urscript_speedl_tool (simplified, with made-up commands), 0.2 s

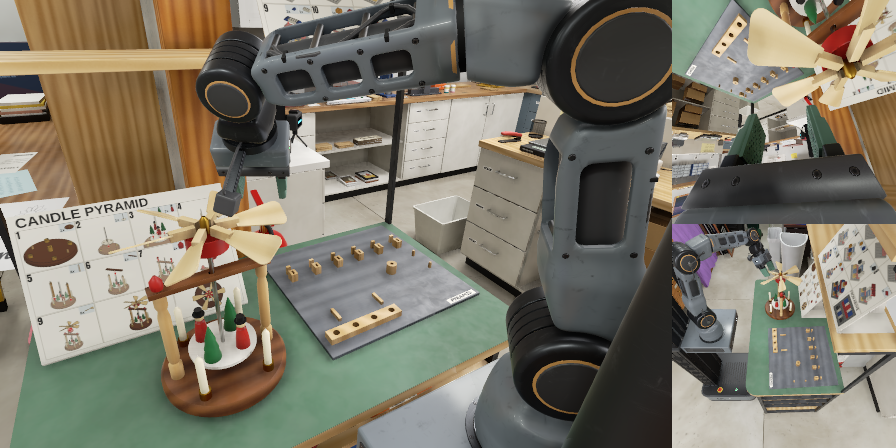R -107 218 535, -2 86 52, -100 0 -3, 52. Base. Camera 622, 1 47 88, 100 -2 0

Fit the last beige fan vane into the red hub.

speedl(in_tool([0.051, -0.159, -0.102, -0.02, -0.02, 0.01]), a=5)
rq_move(16)
set_base([0.000, 0.000, 0.00])
